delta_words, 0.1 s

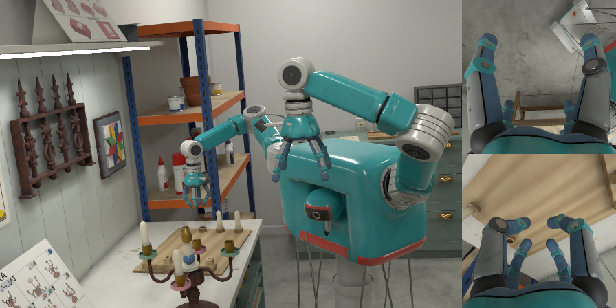R -183 581 1955, 0 100 -1, -99 0 12, 35, tips 0 -24 123, 24 0 123, 0 24 123, -24 0 123. L 134 284 1137, 0 100 0, -52 0 86, 126, tips 0 73 123, 73 0 123, 0 -73 123, -73 0 123. Base. Camera 774, -2 20 98, 100 9 0

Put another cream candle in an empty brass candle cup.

R right 8 down 27 away 38 ccw 1t500500500i500500500m500500500r500500500 L left 1 B500500500
